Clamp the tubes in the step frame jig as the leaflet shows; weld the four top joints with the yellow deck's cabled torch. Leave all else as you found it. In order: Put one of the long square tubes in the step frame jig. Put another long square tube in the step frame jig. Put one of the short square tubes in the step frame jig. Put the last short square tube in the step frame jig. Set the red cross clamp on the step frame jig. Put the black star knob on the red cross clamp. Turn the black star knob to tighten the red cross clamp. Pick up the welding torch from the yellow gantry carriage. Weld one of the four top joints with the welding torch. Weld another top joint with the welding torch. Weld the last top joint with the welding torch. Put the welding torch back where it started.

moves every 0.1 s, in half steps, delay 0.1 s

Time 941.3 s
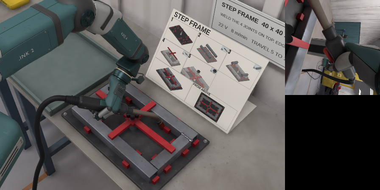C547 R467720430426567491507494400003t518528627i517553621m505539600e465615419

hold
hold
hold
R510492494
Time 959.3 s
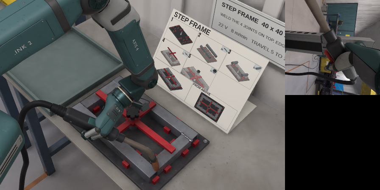C547 R464703399423563504482484403000t518529627i520539611m505539600e477591403

hold
hold
Ri499495494
Ri499494494
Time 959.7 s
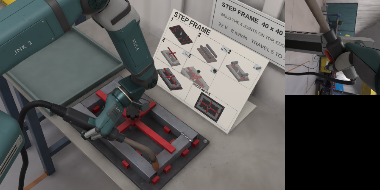C547 R464703399423563504482484403000t518529627i520538610m505539600e477591403

Ri499495495
hold
hold
Ri500496496
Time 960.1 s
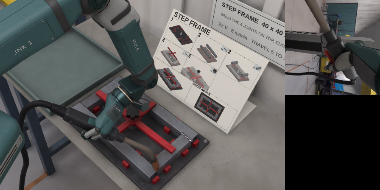C547 R464703399423563504482484403000t518529627i520538610m505539600e477591403

hold
hold
hold
Ri499494493
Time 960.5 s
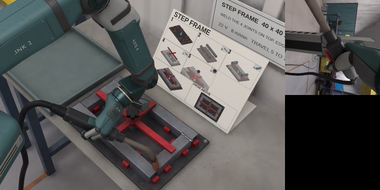C547 R464703399423563504482484403000t518529627i520538609m505539600e477591403

hold
Ri499495494
hold
hold
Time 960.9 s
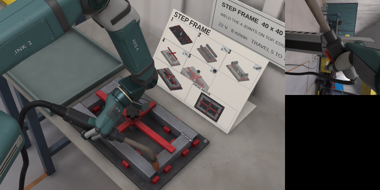C547 R464703399423563504482484403000t518529627i520538608m505539600e477591403

hold
hold
hold
hold
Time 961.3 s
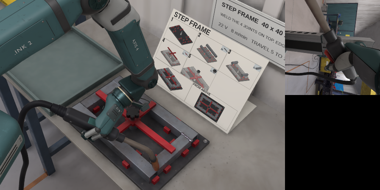C547 R464703399423563504482484403000t518529627i520538608m505539600e477591403

Ri499494493
hold
hold
hold
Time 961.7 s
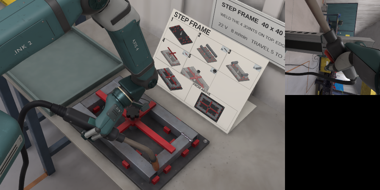C547 R464703399423563504482484403000t518529627i520537607m505539600e477591403

hold
hold
hold
hold
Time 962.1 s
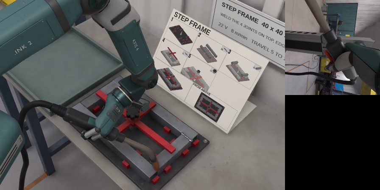C547 R464703399423563504482484403000t518529627i520537607m505539600e477591403

hold
Ri499494493
hold
hold
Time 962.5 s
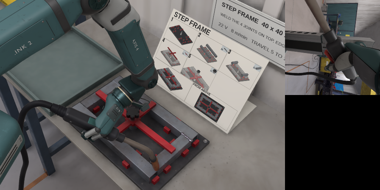C547 R464703399423563504482484403000t518529627i520537606m505539600e477591403

hold
hold
hold
hold
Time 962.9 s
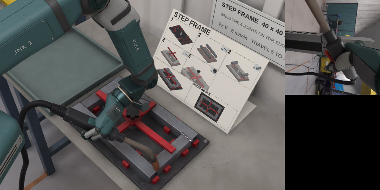C547 R464703399423563504482484403000t518529627i520537606m505539600e477591403

hold
hold
Ri500494492
hold
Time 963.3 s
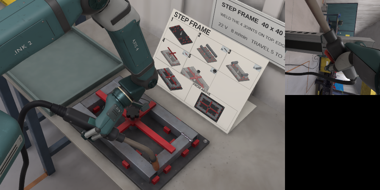C547 R464703399423563504482484403000t518529627i520536604m505539600e477591403

hold
Ri499495495
hold
hold
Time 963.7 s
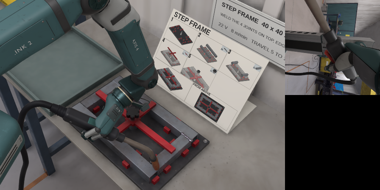C547 R464703399423563504482484403000t518528627i520536603m505539600e477591403

hold
hold
hold
R502494498500500508500
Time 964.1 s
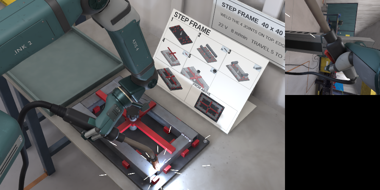C547 R464703399423563504482484403000t518528627i519536603m505539600e477591403

R500496498
R500496498
R500494498502500508500
hold
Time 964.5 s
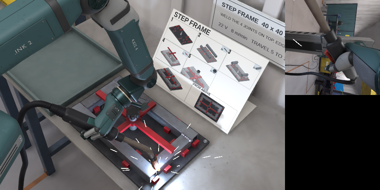C547 R463703400423563503483484403000t518528627i519536603m505539600e476592403

R500492496502500508500
hold
R500494498
R502494498500500508500
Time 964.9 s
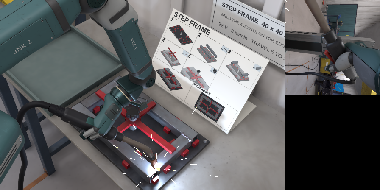C547 R463703400423563502484484403000t518528627i519536603m505539600e476591404

R500494498
hold
R500494496502500508500
hold
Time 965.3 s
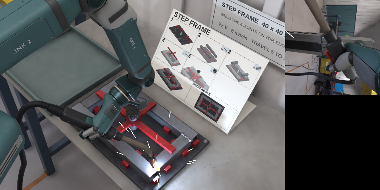C547 R462704400423564502484484403000t518528627i519536603m505539600e475591404

R502492498
R502492498500500508500
R500494498
R500494498
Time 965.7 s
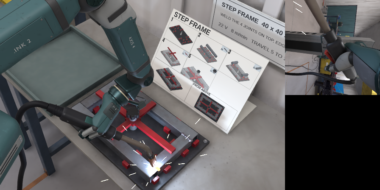C547 R461703400423564501485483403000t518528627i519536603m505539600e475591405

R500494498502500508500
hold
R502492496
R502492496
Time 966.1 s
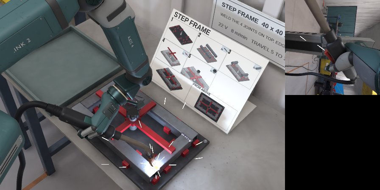C547 R461703400423564501486484402000t518528627i519536603m505539600e475591405

R500494498502500510500
R500494498
R500494498500500508500
R500492496
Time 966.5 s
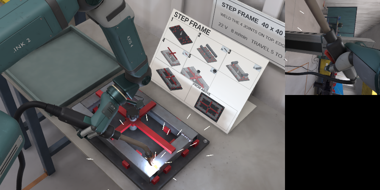C547 R460703401423563500487484402000t518528627i519536603m505539600e474591406

R500492496
R500492498502500508500
hold
R502494498
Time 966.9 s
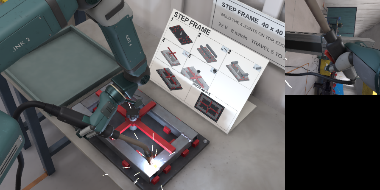C547 R460703401423564500487484402000t518528627i519536603m505539600e474590406

R500494496500500508500
hold
R500494498502500510500
hold
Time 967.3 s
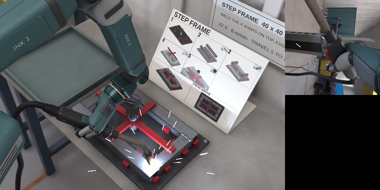C547 R459703401423563499488484402000t518528627i519536603m505539600e473591406

R502494498502500508500
R500492498
R500492498500500508500
hold
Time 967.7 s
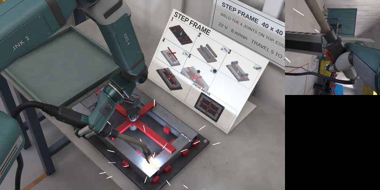C547 R459703401423563499489484402000t518528627i519536603m505539600e473590407

R502494496
R500494496
R500494498502500508500
R500494498
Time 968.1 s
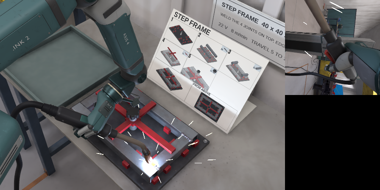C547 R458703401423563498489484402000t518528627i519536603m505539600e472590407

R500494498
R500492498500500508500
hold
R500492498
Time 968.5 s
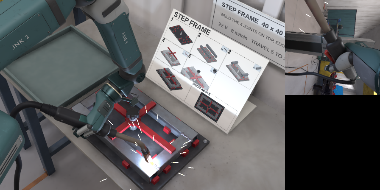C547 R458703401423564498490484402000t518528627i519536603m505539600e472590408

hold
R500494498502500510500
hold
hold
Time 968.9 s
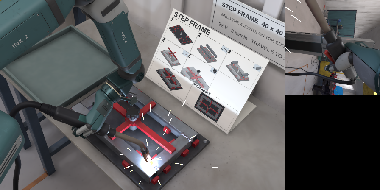C547 R457703401422563497491485402000t518528627i519536603m505539600e472590408

hold
hold
Ri500503505
hold
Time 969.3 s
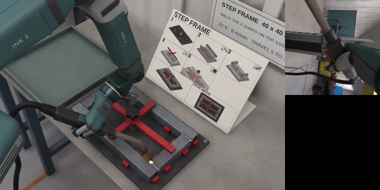C547 R457703401422563497491485402000t518528627i519536605m505539600e472590408

Ri501504505
Ri501503504
Ri500502503
Ri500500502
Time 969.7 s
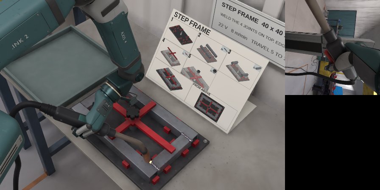C547 R457703401422563497491485402000t518529627i520541612m505539600e472590408

hold
hold
hold
hold
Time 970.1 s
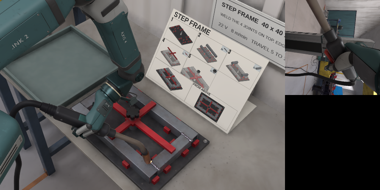C547 R457703401422563497491485402000t518529627i520541612m505539600e472590408

R494478502500498506500
R480464510500492506500
R456462520502482506500
R438470526502472508500
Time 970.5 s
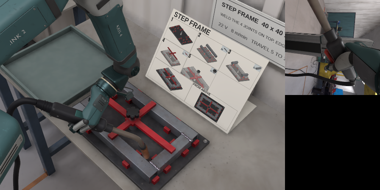C547 R452699404424564491498485401000t519529627i520541612m505539600e466585412

R430480530500468510500
R428486534500466510500
R430490534502464510500
R430494536502464510500
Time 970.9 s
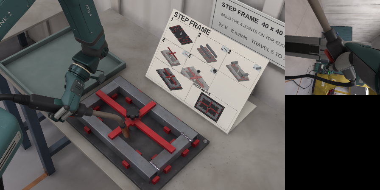C547 R436697410429564472524485404000t519529627i520541612m505539600e449582423

R430496540500464510500
R432496544500464508500
R434498550500466508500
R436500554500468510500
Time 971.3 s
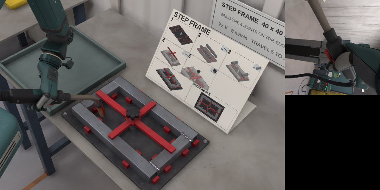C547 R421697419439565454549485414000t519529627i520541612m505539600e429583431

R446504550498474510500
R458508540498482508500
R476514528498490508500
R490518516498494508500
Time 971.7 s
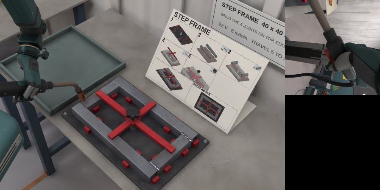C547 R410700427447565445562486423000t519529627i520541612m505539600e416589434

R500512508
R506502502496502508500
hold
R506492498494502506500
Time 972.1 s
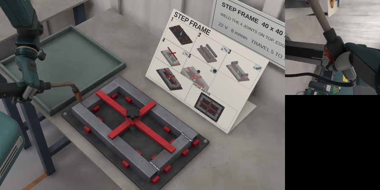C547 R410703428447565445563486424000t519529627i520541612m505539600e415592435

hold
R504494500494502506500
R504494500494502506500
R506494500
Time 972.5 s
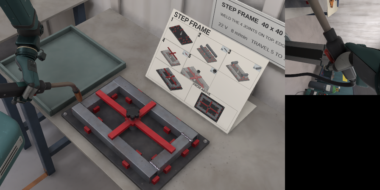C547 R410703428448564444563485424000t519529627i520541612m505539600e415592435

hold
hold
hold
hold
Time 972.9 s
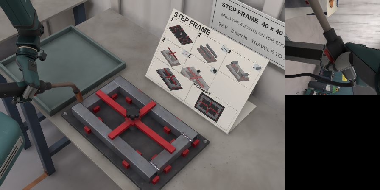C547 R410703428448564444563485424000t519529627i520541612m505539600e415592435

hold
hold
hold
hold
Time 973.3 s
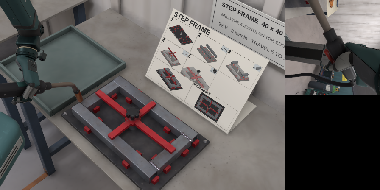C547 R410703428448564444563485424000t519529627i520541612m505539600e415593435

R498490482496498506500
R490488464496496506500
R486490452496494506500
R484496448496494506500
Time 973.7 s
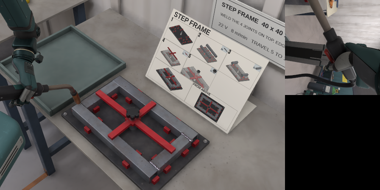C547 R408702422449564443565485425000t519529627i520541612m505539600e413589434

R486506448496494506500
R490516454496494506500
R496524468
R500526484
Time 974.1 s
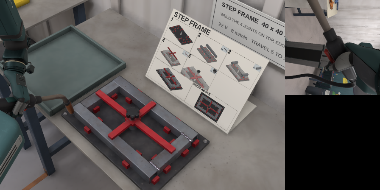C547 R405707412452564441568485428000t519529627i520541612m505539600e409590434

R504530496
R504530500
R504530500
R504528502
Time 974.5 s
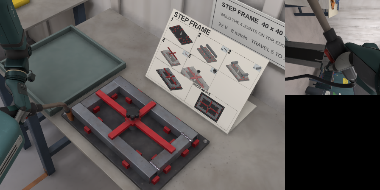C547 R405714412452564440568485428000t519529627i520541612m505539600e409597436

R506516500
R504502500
hold
hold
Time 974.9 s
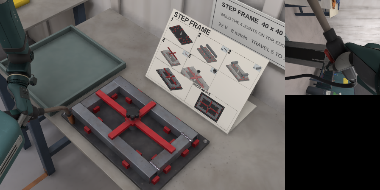C547 R405717412452564441568485428000t519529627i520541612m505539600e410599437

hold
hold
R504494500
hold
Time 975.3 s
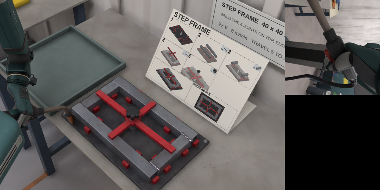C547 R405717412452564441568485428000t519529627i520541612m505539600e410599437

hold
hold
hold
hold
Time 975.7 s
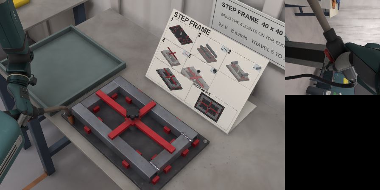C547 R405717412452564441568485428000t519529627i520541612m505539600e410599437

R510492506498504504500
R516490512498506504500
R516490514496506506500
R514492512496504506500
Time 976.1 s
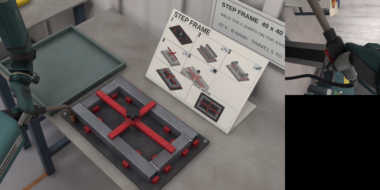C547 R407716414450565443566485426000t519529627i520541612m505539600e412599437

R512494512496504504500
R512494510496504504500
R510496508
R508496506498502504500
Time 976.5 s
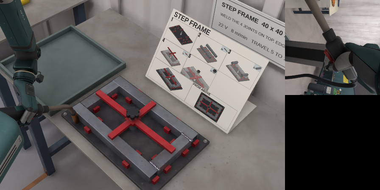C547 R408716415448564443564485425000t518529627i520541612m505539599e414600437

hold
hold
hold
R510496510498504504500
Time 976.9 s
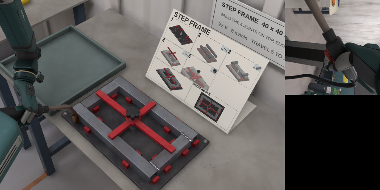C547 R408716415448564443564485425000t518529627i520541612m505539599e414599437

R514496512
hold
R512498512i500501502
Ri500502503
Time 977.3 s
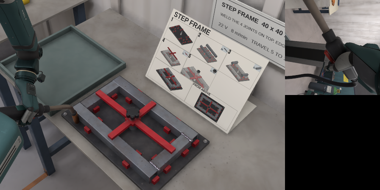C547 R409715416448564444563485424000t517529627i520541613m505539599e415599437

Ri500501503
Ri500501502
Ri500500501
Ri500498499
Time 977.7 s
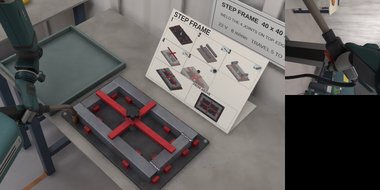C547 R409715416448564444563485424000t517529627i520543617m505539599e415599437

Ri500497496
R512498512498502506500
R516494516498504506500
R516492516
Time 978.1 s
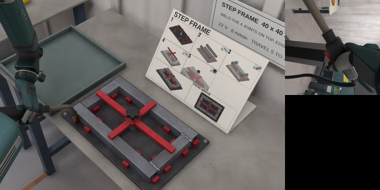C547 R409715416447564444563485423000t516529627i520541613m505539599e416599437

R514494516496504504500
hold
hold
hold
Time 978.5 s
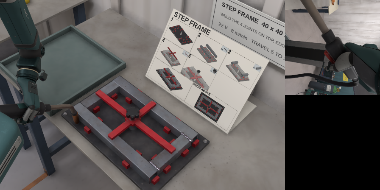C547 R410714416447564444562485423000t515529627i520541613m505539599e416599437

hold
hold
R512496512
R514494514498504504500
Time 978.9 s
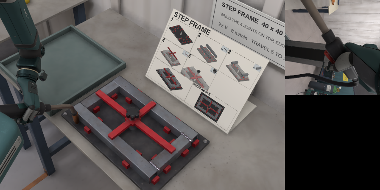C547 R410714417447564444562485423000t515529627i520541613m505539598e416599437

R514494514
hold
hold
hold
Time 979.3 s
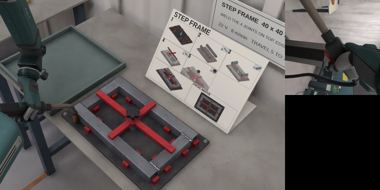C547 R410714417446563444562485423000t515529627i520541613m505538598e417599436

R512498512
R514500514
R514500514500504502500
hold
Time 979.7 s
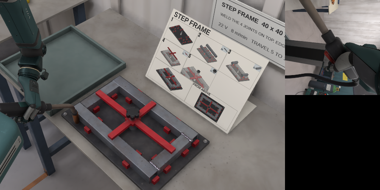C547 R411714417446564445561485422000t514529627i520541613m505538598e417599436

R514500514498504504500
hold
R512500512
hold
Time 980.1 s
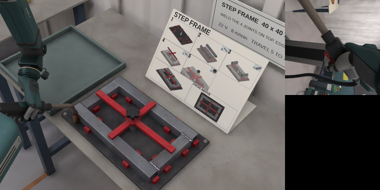C547 R411714417446564445561485422000t514529627i520541613m505538598e417599436

hold
R514496514
R516496516
R516496516
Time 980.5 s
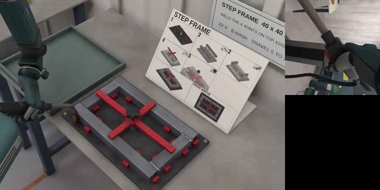C547 R411713418446564445561485422000t514529627i520541613m506538598e418598436

hold
hold
hold
hold
